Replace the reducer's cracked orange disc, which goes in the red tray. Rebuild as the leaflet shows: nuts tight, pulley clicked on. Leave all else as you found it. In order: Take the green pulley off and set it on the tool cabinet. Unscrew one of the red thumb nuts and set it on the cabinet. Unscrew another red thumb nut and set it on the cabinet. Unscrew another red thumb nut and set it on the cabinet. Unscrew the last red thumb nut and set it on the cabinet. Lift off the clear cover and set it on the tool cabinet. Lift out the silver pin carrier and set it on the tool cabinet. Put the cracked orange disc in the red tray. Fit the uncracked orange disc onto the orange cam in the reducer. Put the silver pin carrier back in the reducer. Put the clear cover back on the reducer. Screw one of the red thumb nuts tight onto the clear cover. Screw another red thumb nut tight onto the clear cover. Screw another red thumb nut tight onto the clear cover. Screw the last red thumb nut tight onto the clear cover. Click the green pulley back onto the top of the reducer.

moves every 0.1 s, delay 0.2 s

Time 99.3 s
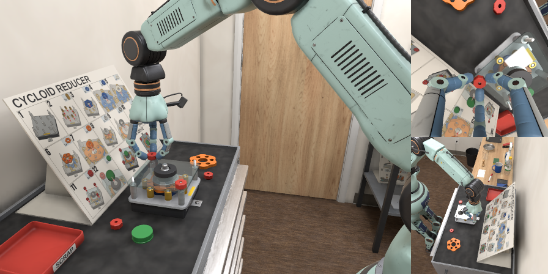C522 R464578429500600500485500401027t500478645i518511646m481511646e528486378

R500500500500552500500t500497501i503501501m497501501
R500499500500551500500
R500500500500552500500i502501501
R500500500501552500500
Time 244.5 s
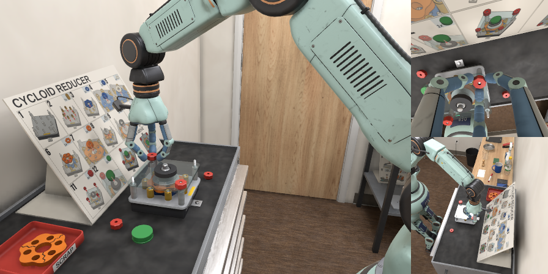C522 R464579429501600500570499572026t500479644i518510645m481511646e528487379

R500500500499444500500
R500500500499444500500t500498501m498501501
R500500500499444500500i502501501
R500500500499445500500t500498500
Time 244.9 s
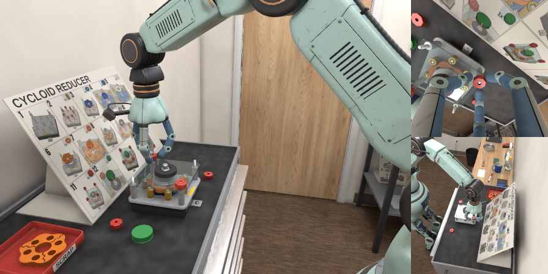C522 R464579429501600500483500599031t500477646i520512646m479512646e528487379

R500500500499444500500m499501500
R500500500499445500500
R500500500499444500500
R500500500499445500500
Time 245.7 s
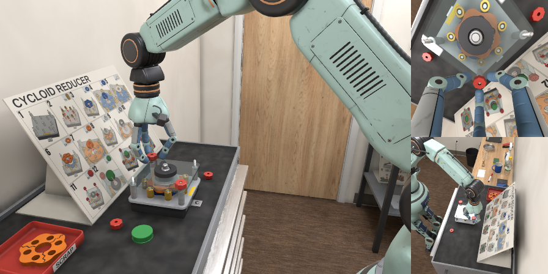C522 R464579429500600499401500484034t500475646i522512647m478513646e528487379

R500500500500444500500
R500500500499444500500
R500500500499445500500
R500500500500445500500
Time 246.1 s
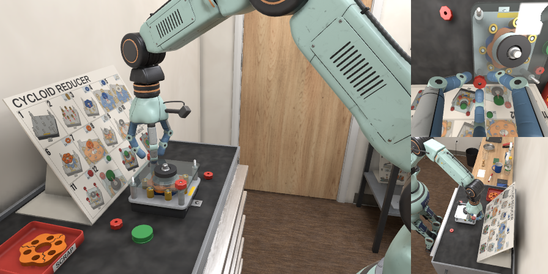C522 R464579429501600500454500411034t500475646i522512647m478513646e528487379

R500500500500444500500
R500500500499445500500
R500500500499448500500
R500500500500468500500
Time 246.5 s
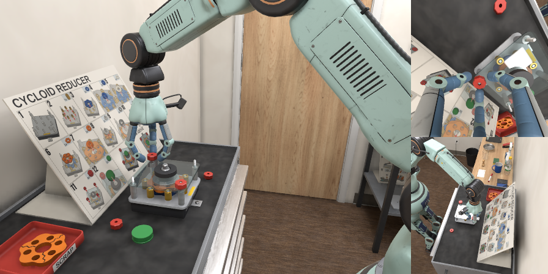C522 R464579429501600500535499406034t500475646i522512647m478513646e528487379

hold
hold
hold
Rt500504500i496498500m504498500
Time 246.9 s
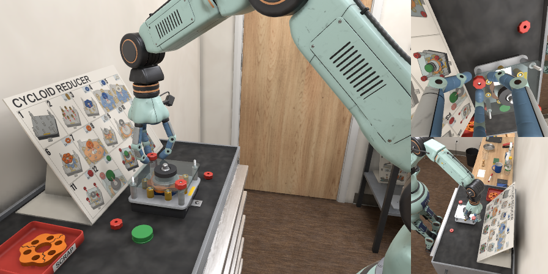C522 R464579429501600500552500415034t500475646i522512647m478513646e528487379

hold
Rt500504500i496498500m504498500
Rt500504500i496497500m504497500
Rt500500501i499499500m501499500
Rt500506498i491495496m508495496
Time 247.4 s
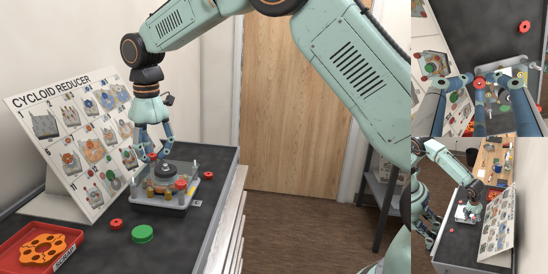C522 R464579429501600500552500414025t500480646i517510647m482511647e528487379

Rt500515492i481489488m519489488
Rt500523486i472484479m528484479
R500499500500511501500t500523487i472484479m528484480
R500499500500533501500
R500498500500548501500
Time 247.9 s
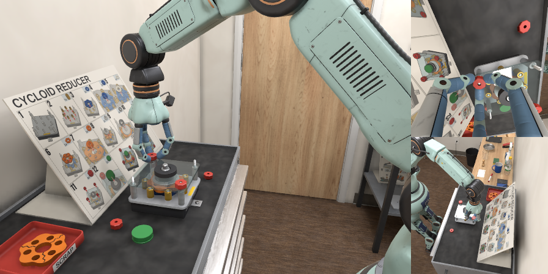C522 R464580429501600500550500413018t500483645i515508645m485509645e528487379

R500498500500553500500t500521488i471487480
R500498500500553500500m525482481
R500498500500553500500
R500498500500554500500
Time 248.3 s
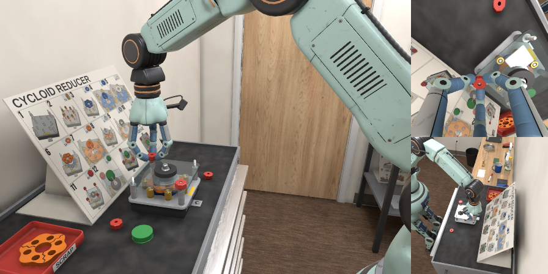C522 R464580429500600500473500404018t500483645i516506645m486510645e528487379

R500498500500554500500
R500498500500554500500i470488480
R500498501500554499500
R500498501500553499500
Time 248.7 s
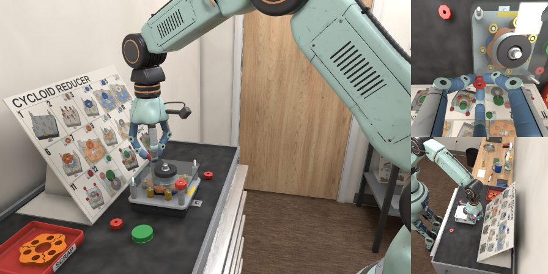C522 R464580429499600500417499444018t500483645i515506645m486510645e528486379

R500498501500553500500
R500498501501554500500
R500498501501555500500i470489480m525481481
R500498501500555500500
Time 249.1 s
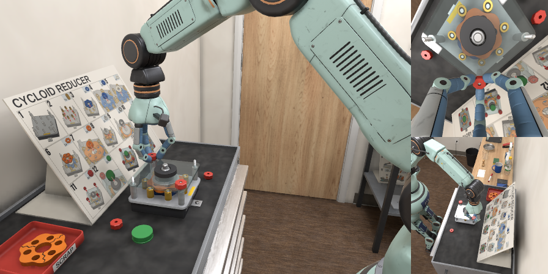C522 R464580429500600500405500530018t500483645i515507645m486510645e528487379

R501498501500553500500
R501498501500553500500
R501498501500553500500
R501498501500553499500
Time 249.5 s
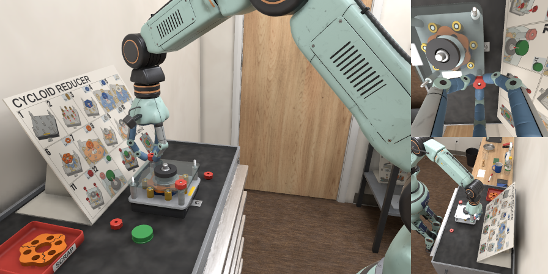C522 R464580429499600500448500585018t500483645i515507645m485509645e528486379

R501498501500553499500
R501498501500554500500
R501498500500553500500i470490480
R501499500500554500500
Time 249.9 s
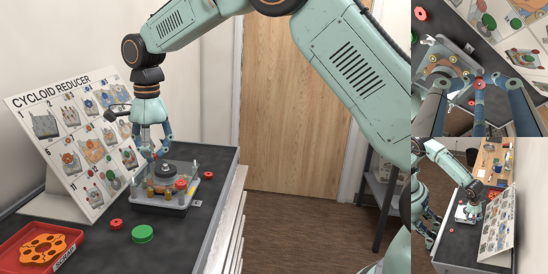C522 R464580429499600499534501594018t500483645i514507645m485509645e528487379

R501499500500555499500
R501498500500553499500
R501499500500553500500
R501499499501553500500
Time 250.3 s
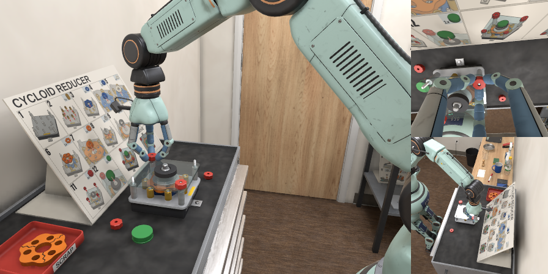C522 R464580429500600499587501549018t500483645i514508645m484508645e528487379

R501498499500554499500i472488481m528483479
R501499499500542500500
R500499499500520500500
R500498499500505500500
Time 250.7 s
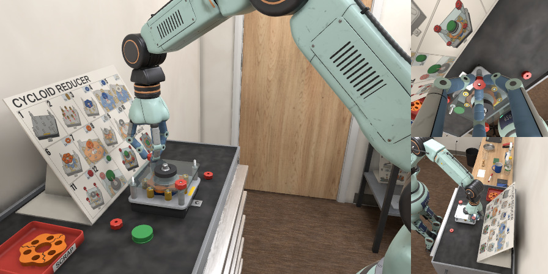C522 R464580430500600499596500473018t500483645i513508645m484508645e528487379

hold
hold
R500499499500499500500t500511495i485494492m515491491
R500499499500496500500t500501500i499500500m501500500
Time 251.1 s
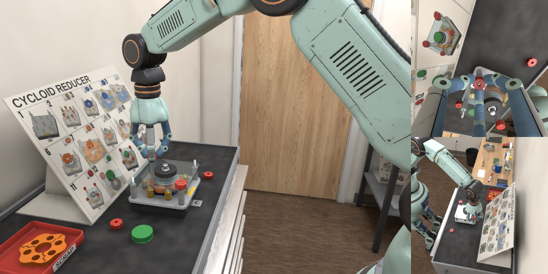C522 R464580429499600500593500464018t500483645i513508645m484508645e528487379

R500499499500487500500t500498500i502501500m498501500
R500499499500476500500t500496500i503502500m497502500
R500499500500463500500t500497499
R500500500500452500500
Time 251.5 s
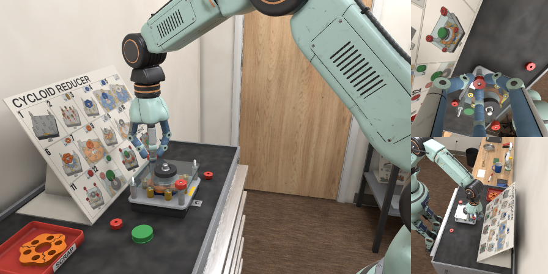C522 R464580429500600500598500483024t500480646i516510646m482509646e528487379

R500501500500448500500m499501500
R500500500500446501500
R500500500500446501500i502501500m499500500
R501500500500446500500t500499501i503501500m498501500
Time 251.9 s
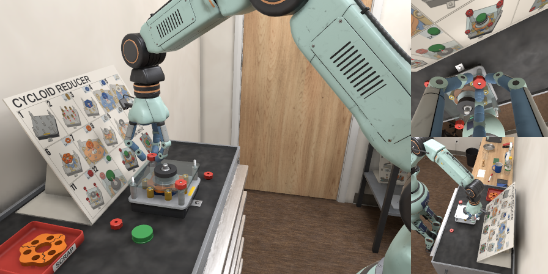C522 R464580429499600500583501555027t500478645i517511645m480511646e528486379

R500500500500447500500t500498502i504501501m498501501
R500500500500446500500t500497501i503501501
R500500500500446500500m499501501
R500500500499446500500
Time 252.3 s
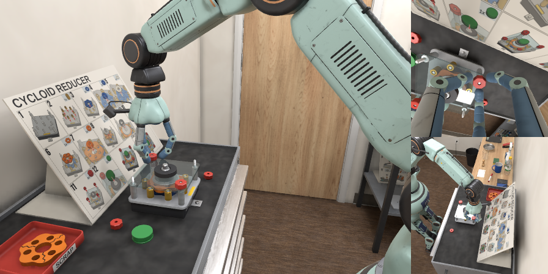C522 R464580429499600500508500600033t500476646i521512646m478512646e528486379

R500500500499446500500
R500500501500446500500
R500500500500447500500
R500500500500447500500
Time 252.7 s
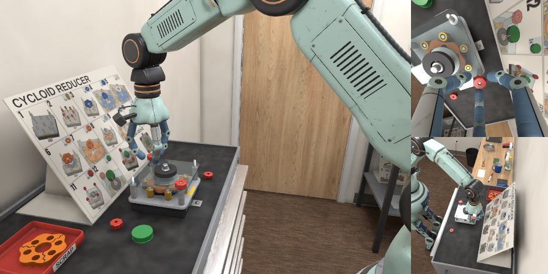C522 R464580429500600500441500581034t500475646i521512646m478512647e528487379

R500500500500445500500
R500500500500449500500
R500500500500469500500
hold
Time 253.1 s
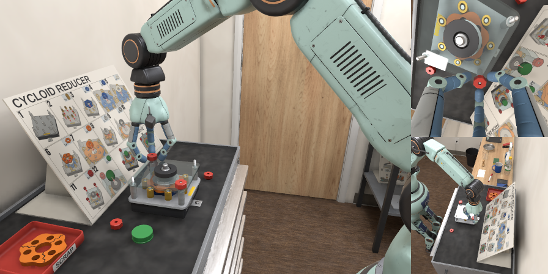C522 R464580429500600500400500510034t500475646i521512646m478512647e528487379

hold
R500500500500500500500
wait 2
Rt500504500i496498500m505498500
hold
Ri496498500m505497500
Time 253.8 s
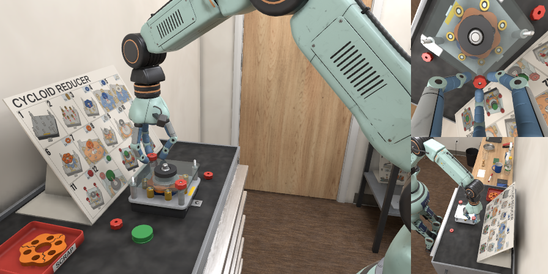C522 R464580429500600500400500505033t500475646i521512646m479512647e528487379

Rt500504501i496498500m504497500
Ri497498500m503498500
Rt500499500i499499499m502499499
R500500500500503500500t500505497i491495496m510495495
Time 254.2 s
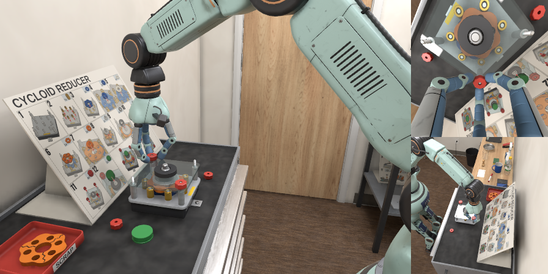C522 R464580429500600500400500506023t500481647i517510647m483509647e528487379

R500499500500521500500t500513493i482490489m519489488
R500499500500541500500t500520489i474485482m527485481
R501499500500549500500t500521488i471484479m529483479
R501498499500551500500m528484479
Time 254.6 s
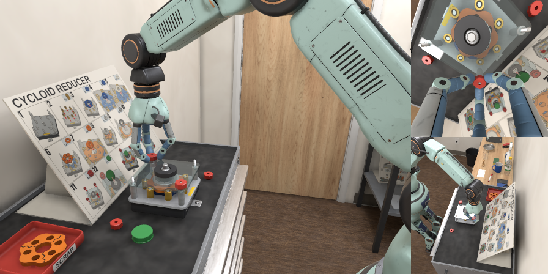C522 R464580429500600500404500526019t500482645i516508646m485509646e528487379

R500498499500551500500i470485479
R500498499500551500500
R500498499500552500500
R500498500500551500500
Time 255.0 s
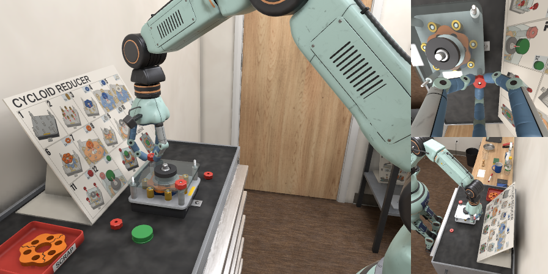C522 R464580429500600499457500590018t500483645i516508646m486508645e528487379

R499498500500551499500
R499498500501551499500
R499498500501552500500
R500498500501551500500
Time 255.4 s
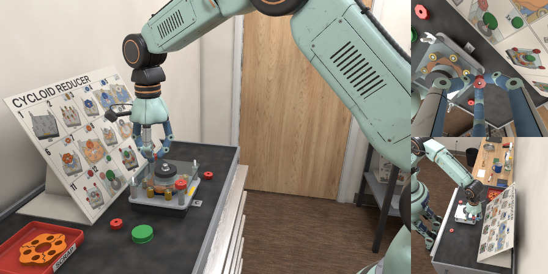C522 R464580429500600499532500595018t500483645i515508645m486507645e528487379

R500498500500551500500
R499498501500550500500
R500498501500550500500
R500498501501552500500
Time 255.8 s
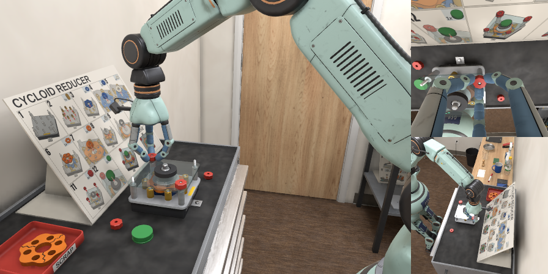C522 R464580429500600499589501546018t500483645i515508645m486508646e528487379

R500498501501552499500
R500498501500548499500
R500498502500531500500
R501498502i469487479
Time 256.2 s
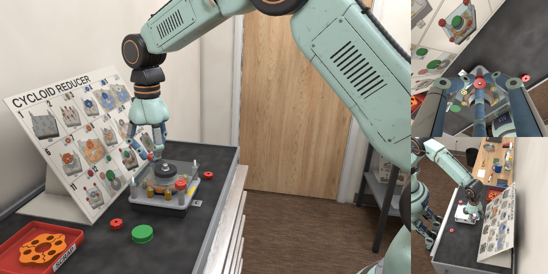C522 R464580429500600499596500474018t500483645i517507646m487509645e528487379

hold
Ri468489478m525482480
Rt500516492i475490485m519485486
Rt500505497i491497496m507495496
Rt500499500i501500500m499501500
R501498502t500497500i502501500m497501500
Rt500496500i504502500m496502500
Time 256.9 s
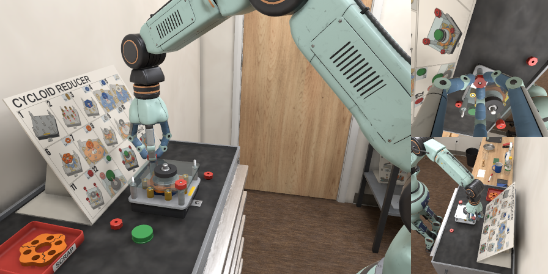C522 R464580429500600500593500464021t500481645i518507646m487511646e528487379

R501499501t500492500i506505500m492503499
Rt500493501i504505501m492503500
Rt500496501i502505500m494502500
Rm497500501
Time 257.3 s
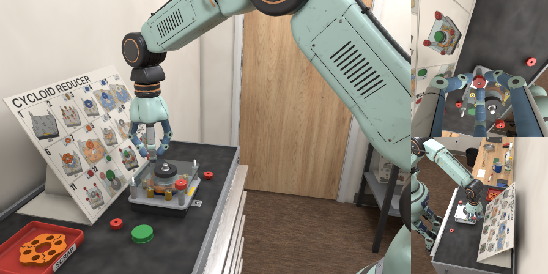C522 R464579429500600500593500464032t500475645i522509646m481513646e528486379

Ri500502500
hold
R500499500
R500498500500498500500
R500492500500489500500
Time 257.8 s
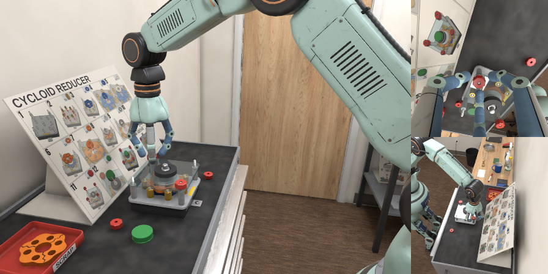C522 R464579429500600500593500464038t500473646i523514646m476514647e528486379

R500486499500478500500
R499482496500467500500
R497483491500459500500
R494490482500454500500
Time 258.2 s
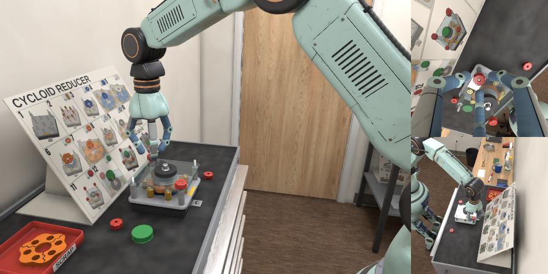C522 R464574429500600500600500495038t500473646i523514646m476514647e530485377

R492497475499451500500
R490501471499451500500
R490501470500451500500
R491501469500450500500
